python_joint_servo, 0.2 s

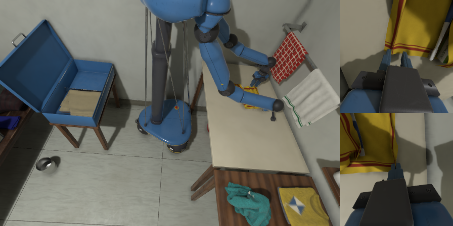R joints 12 28 62 41 -80 -122, 662 -194 326, 32 59 -74, 88 12 47, 2. L joints -18 44 40 0 -85 -69, 645 35 306, 0 0 -100, -100 -6 0, 30. Torso joints 666. Base. Camera -99 -966 1215, 6 58 -81, 99 3 10
right.servo_j([0.214, 0.495, 1.077, 0.719, -1.388, -2.134])
right.gripper.move(0.002)
left.servo_j([-0.309, 0.773, 0.705, 0.001, -1.476, -1.198])
left.gripper.move(0.030)
torso.move(0.666)
base.move(0.000, 0.000, 0.000)

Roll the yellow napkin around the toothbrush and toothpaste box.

right.servo_j([0.214, 0.494, 1.080, 0.719, -1.388, -2.134])
right.gripper.move(0.000)
left.servo_j([-0.321, 0.689, 0.949, 0.001, -1.637, -1.185])
left.gripper.move(0.040)
